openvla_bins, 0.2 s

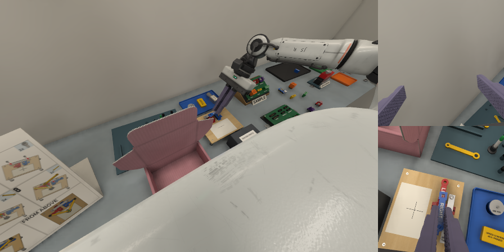R 126 -73 561, -39 71 59, -56 -69 46, 11. L -425 -57 37, 11 -61 78, 98 20 2, 128. Base. Head -30 54. Camera 510, 0 -58 -81

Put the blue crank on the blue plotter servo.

152 122 139 126 138 136 0 128 128 128 128 128 128 255 128 128 128 128 128
